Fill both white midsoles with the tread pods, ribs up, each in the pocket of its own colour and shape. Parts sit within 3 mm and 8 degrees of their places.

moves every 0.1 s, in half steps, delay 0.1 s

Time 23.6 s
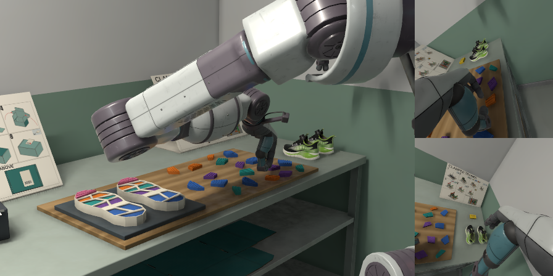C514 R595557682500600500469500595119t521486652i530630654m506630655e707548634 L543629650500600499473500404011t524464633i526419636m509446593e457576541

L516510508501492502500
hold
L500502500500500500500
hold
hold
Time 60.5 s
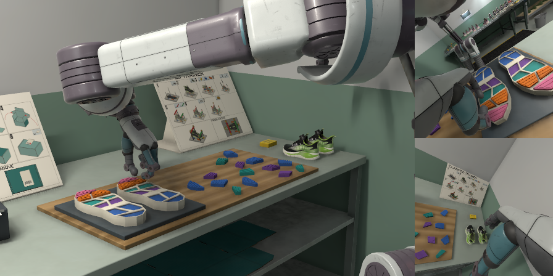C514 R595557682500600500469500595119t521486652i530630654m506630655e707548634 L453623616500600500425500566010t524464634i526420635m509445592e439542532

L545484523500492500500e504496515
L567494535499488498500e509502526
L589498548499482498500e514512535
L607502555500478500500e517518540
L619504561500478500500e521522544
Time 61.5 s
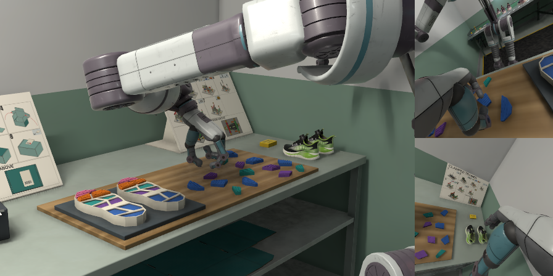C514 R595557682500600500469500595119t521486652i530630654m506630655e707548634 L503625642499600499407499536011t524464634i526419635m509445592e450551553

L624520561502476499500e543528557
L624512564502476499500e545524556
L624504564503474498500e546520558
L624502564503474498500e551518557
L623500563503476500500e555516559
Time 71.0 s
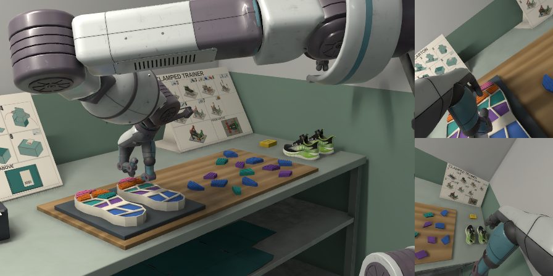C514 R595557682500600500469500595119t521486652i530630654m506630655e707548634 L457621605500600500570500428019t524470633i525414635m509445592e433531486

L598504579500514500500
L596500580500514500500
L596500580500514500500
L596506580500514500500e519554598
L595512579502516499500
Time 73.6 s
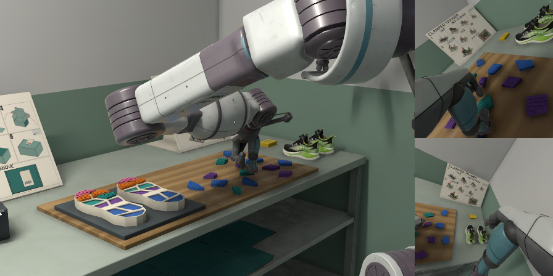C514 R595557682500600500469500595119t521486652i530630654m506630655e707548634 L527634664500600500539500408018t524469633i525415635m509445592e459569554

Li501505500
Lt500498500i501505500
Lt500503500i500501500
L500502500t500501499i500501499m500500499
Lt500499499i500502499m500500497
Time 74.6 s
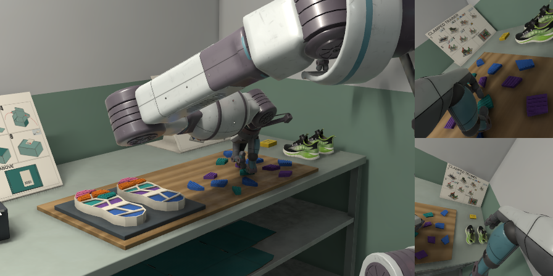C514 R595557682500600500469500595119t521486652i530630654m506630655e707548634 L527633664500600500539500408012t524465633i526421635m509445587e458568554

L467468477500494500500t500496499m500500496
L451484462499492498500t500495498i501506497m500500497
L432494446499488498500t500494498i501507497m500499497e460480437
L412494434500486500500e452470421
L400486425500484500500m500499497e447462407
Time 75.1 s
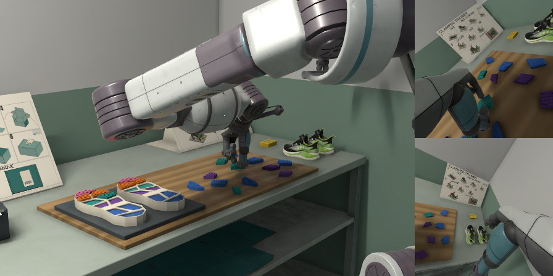C514 R595557682500600500469500595119t521486652i530630654m506630655e707548634 L515628655500600500545500411012t524465634i526422635m509445581e449562541

L393478418498482501500e448456399
L392474416498482501500e452448396
L390470418500482500500e458442394
L392480416499482498500e463442395
L392490416497482500500e472442396
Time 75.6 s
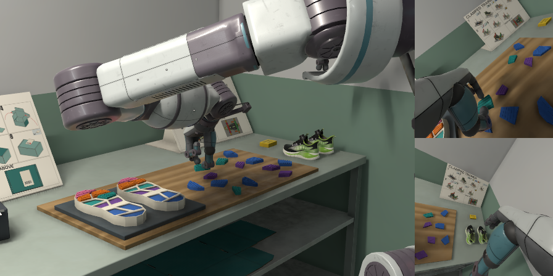C514 R595557682500600500469500595119t521486652i530630654m506630655e707548634 L487621633500600501559501419012t524465634i526422635m509444579e437548513

L395496421498482501500e480444404
L401496429500484500500e486444412
L416502436498486501500
L432502446498488501500
L449502463500492500500
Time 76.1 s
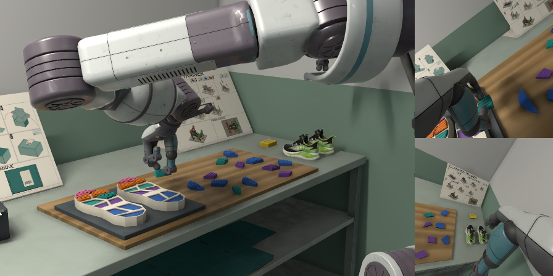C514 R595557682500600500469500595119t521486652i530630654m506630655e707548634 L462621614500600500570500428012t524465634i526422635m509444579e433535492

L466510475500494500500
L481510484
L492506493
hold
hold
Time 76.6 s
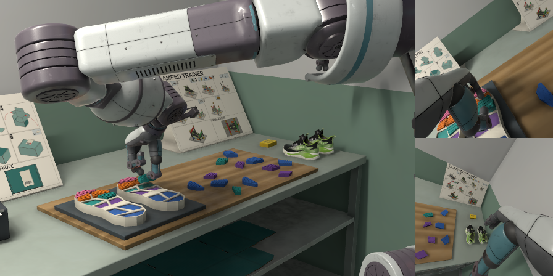C514 R595557682500600500469500595119t521486652i530630654m506630655e707548634 L455622609500600500572500431012t524465634i526422635m509444579e433533488

hold
L498508501
L498516501
L500518500
L500516500
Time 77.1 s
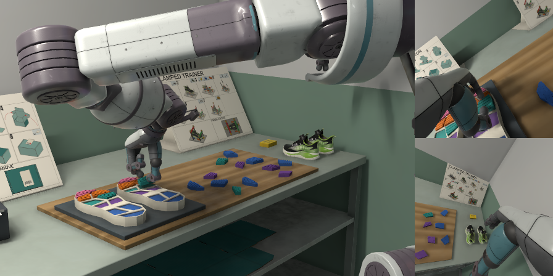C514 R595557682500600500469500595119t521486652i530630654m506630655e707548634 L455625609500600500572500431012t524465634i526422635m509444579e433534488

L500510500
L500508500t500495498i501505498
Lt500498499i500502499
Lt500501500i500499500
hold
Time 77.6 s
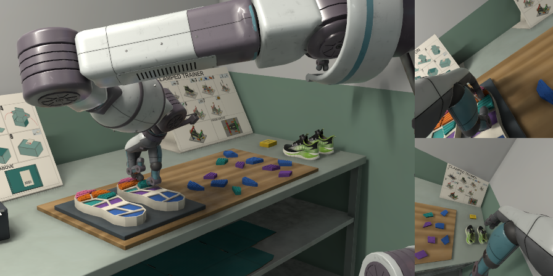C514 R595557682500600500469500595119t521486652i530630654m506630655e707548634 L455626609500600500572500431012t524466634i526422635m509444579e434535489

Lt500502500i500499500
Li500498500
Lt500503500i499495501
Li499494501
Lt500501500
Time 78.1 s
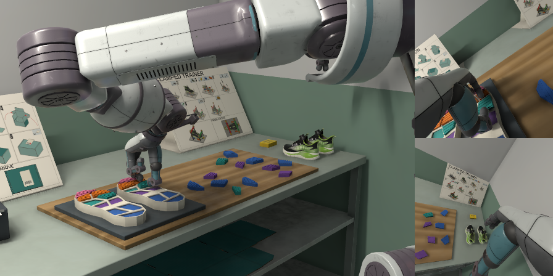C514 R595557682500600500469500595119t521486652i530630654m506630655e707548634 L455626609500600500572500431017t524469634i526418635m509444579e434535489

Li499496501
hold
Li500497501
hold
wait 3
L500490500i499499501
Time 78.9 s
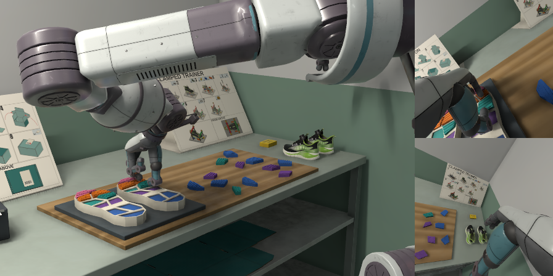C514 R595557682500600500469500595119t521486652i530630654m506630655e707548634 L455626609500600500572501431018t524469634i526416635m509444579e434535488

L501478502499498498500t500498500i499500501m499501514
L510472503500496500500t500498499i500501499
L522474503500492500500t500497499i500503499m500501510
L543484507500484500500t500499500m500500503
L561494511500478500500t500499500i500500501m500500501
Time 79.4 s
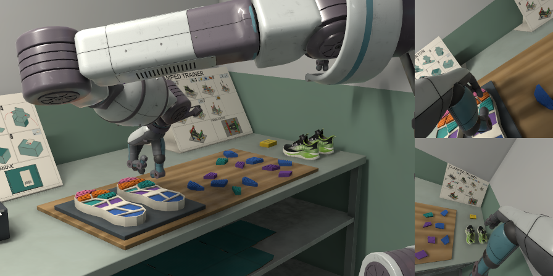C514 R595557682500600500469500595119t521486652i530630654m506630655e707548634 L459621610500600501577500436014t524467633i526417635m508446592e434536491

L585502516497470500500t500499500i500502500m500499500e508554577
L600502520497462500500t499500500i500501500m500500501e516568601
L613500523498458501500t500501500e525582616
L617500522498458501500t500498499i500503499m500500499e539590624
L620502522498458501500t500499500i500501500m500499500e552592629
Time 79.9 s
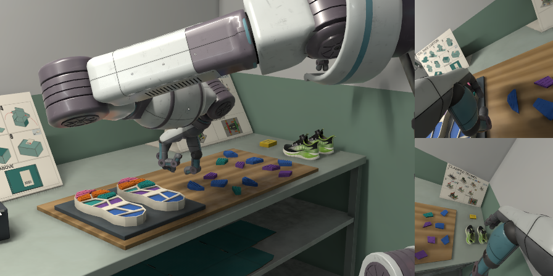C514 R595558682500600500469501595119t521486652i530630654m506630655e707548634 L485621615501600501593500464013t524466633i526419635m508446593e439553515

L616502520498458501500i500501500m500499500e561582627
L596512518498466501500t500497499i500503499m500500499e548536619
L575520513496474501500t500501500i500501500m500501501e529480614
L560520513497478500500t500499500i500499500e519448608
L557522512498478501500m500500501e524452602
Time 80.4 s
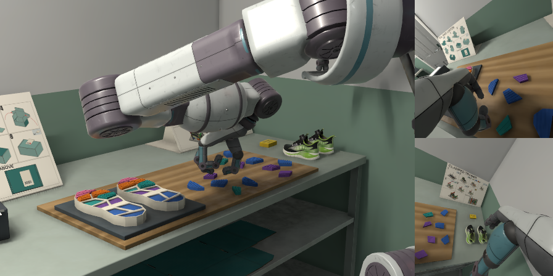C514 R595557682500600500469500595119t521486652i530630654m506630655e707548634 L508624619500600501600500492011t524465633i526421635m508446593e449558544

L557530509497478500500e533472593
L549528508497482500500e532488571
L535520506499486498500e524496545
L518512504e514500522
hold
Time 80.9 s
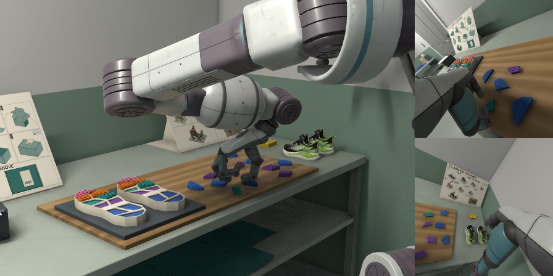C514 R595557683500600500469500595119t521486652i530630654m506630655e707548634 L519630621500600500600500506011t524464633i526419635m508446593e455554560

L500500497500500500500
L500498500
hold
L501508502
L500520500
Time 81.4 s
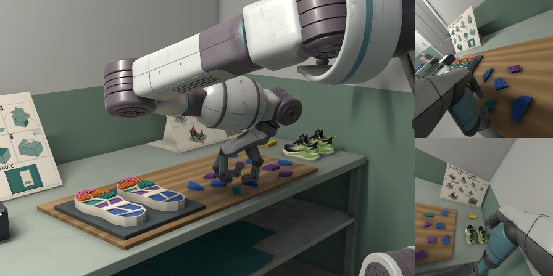C514 R595557682500600500469500595119t521486652i530630654m506630655e707548634 L519630621500600500600500506011t524464633i526419635m508446593e455555560

L499524498
L499520498
L500514500t500496500i500504500
L500510500t500495500i500505500
hold
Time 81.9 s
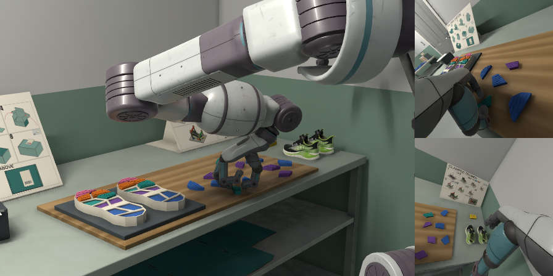C514 R595557682500600500469500595119t521486652i530630654m506630655e707548634 L519635620500600500600500506006t524461633i526422635m508446593e456557559

Li501505500
Li501505500
Lt500503500i500501500
Lt500500499i500501499m500500499
L500494500t500497498i500503498m500501496
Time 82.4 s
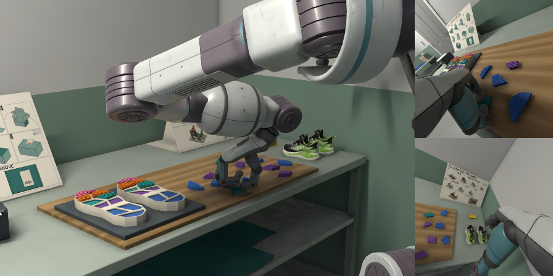C514 R595557682500600500469500595119t521486652i530630654m506630655e707548634 L519635620500600500600500506005t524461633i527426635m508446593e456557559

L500482500t501493498i501506498
L492466499500504500500t501494498m500500496e488476497
L479456496500508500500m500500496e478464487
L459450489500514500500m500500496e463454465
L438452481499520498500m500500496e451448442
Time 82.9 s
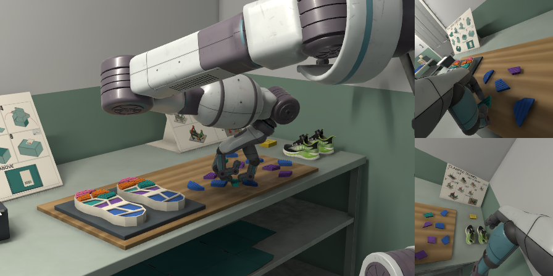C514 R595557682500600500469500595119t521486652i530630654m506630655e707548634 L514626620500600500600500500003t524460633i527426636m509446586e452550556

L413464475499528498500m500500496e438440411
L391478469500534500500e433436382
L376490466500540500500m500500496e435436358
L371496462500542500500e443438342
L368500462502542499500e457446334
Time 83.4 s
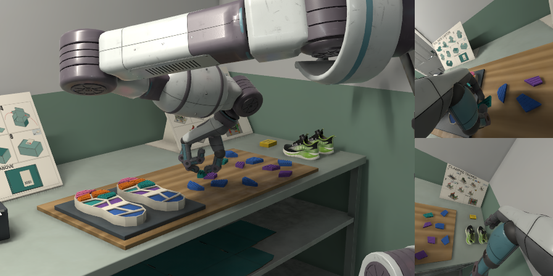C514 R595558682500600500469500595119t521486652i530630654m506630655e707548634 L487621612500600499595500469003t524460633i527426636m509446580e436535526

L369498463502544499500m500498498e472446333
L375500464503542500500e484450346
L383500468503538500500
L399502473502532499500
L417498480502526499500
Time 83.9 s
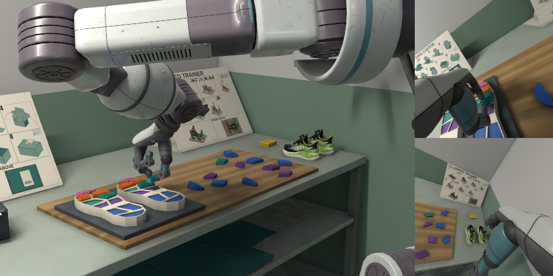C514 R595557682500600500469500595119t521486652i530630654m506630655e707548634 L456621603500600499579499438004t524460633i527426636m509444578e432523490

L441504485503520500500
L462510489503512500500
L481510494502506499500
hold
hold
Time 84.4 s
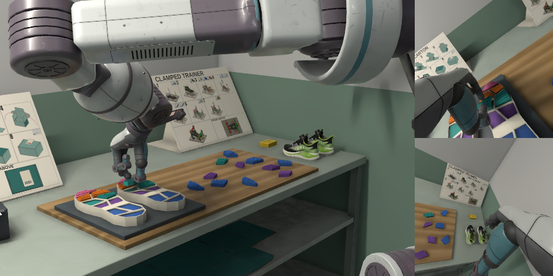C514 R595557682500600500469500595119t521486652i530630654m506630655e707548634 L447622601500600500572500430004t524460633i527426636m509444578e433521481

L500500500
hold
L500506500
L497514500500498500500
L497518500
L498518501
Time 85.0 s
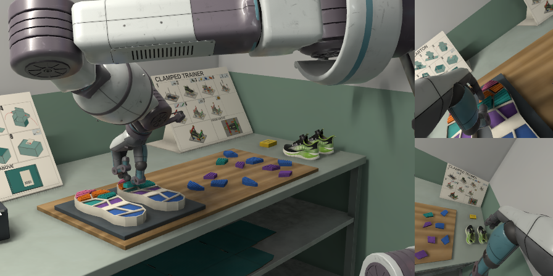C514 R595557682500600500469500595119t521486652i530630654m506630655e707548634 L446624601500600500573500431004t524460633i527426636m509444578e433522482

L500512500
L502508499t500495498
L502504499t500498499i500502499
Lt500501500i500499500
L500502500
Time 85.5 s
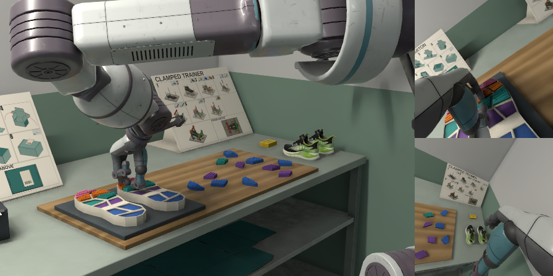C514 R595557682500600500469500595119t521486652i530630654m506630655e707548634 L447626601500600500573500431005t524460633i527426636m509444578e433522483

Lt500501500
Lt500502500i500498500
Lt500503500i499497500
Li499495501
Lt500501500i499495501
hold
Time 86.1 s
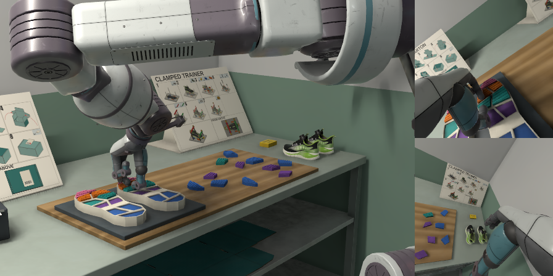C514 R595557682500600500469500595119t521486652i530630654m506630655e707548634 L447626601500600500573500431009t524463633i526423635m509444578e433522483

Li499497501
Li500497501
Li500498501
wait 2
L498490501
L500478503t500502500i499496501m500500501
L504472509500506500500t500505500i499494500m500501507
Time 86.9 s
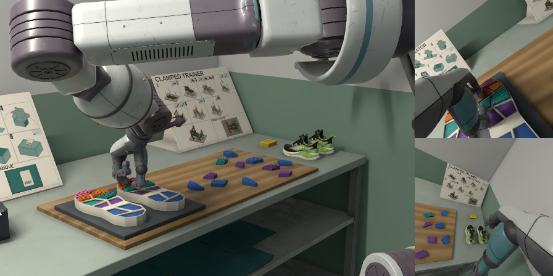C514 R595557682500600500469500595119t521486652i530630654m506630655e707548634 L446625601500600500573500431011t524463633i526420636m509444578e433522482

L513474518500516500500t500506500i499494499m500502509
L524482535500528500500m500502509
L534492552500540500500m500500507
L546500571500556500500m500500505
L557502585502568499500e495504559
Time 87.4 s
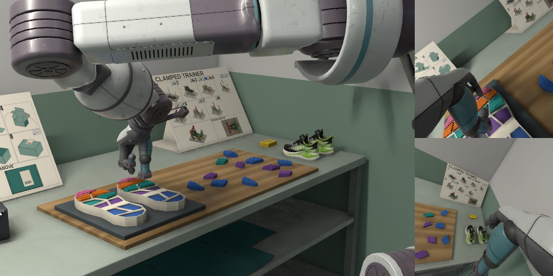C514 R595557682500600500469500595119t521486652i530630654m506630655e707548634 L452621609500600500554500416019t524469633i525414635m509446590e432523487

L561500594502574499500m500500502e495500576
L562498596502576499500i500501500
L560500590502572499500
L556500583502566499500
L551502577500562497500e506488598
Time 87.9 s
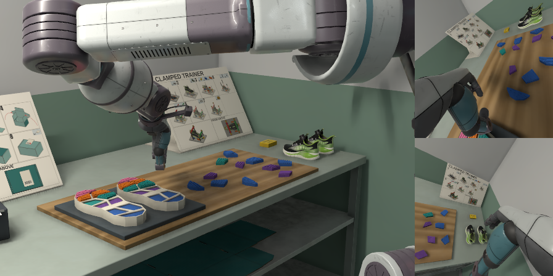C514 R595557682500600500469500595119t521486652i530630654m506630655e707548634 L468621632499600500492500400019t524469633i525414635m509446593e432523509

L547506572500558497500e512490602
L544510572500556500500
L547514572500558500500
L551520574500560500500
L555522579502564499500
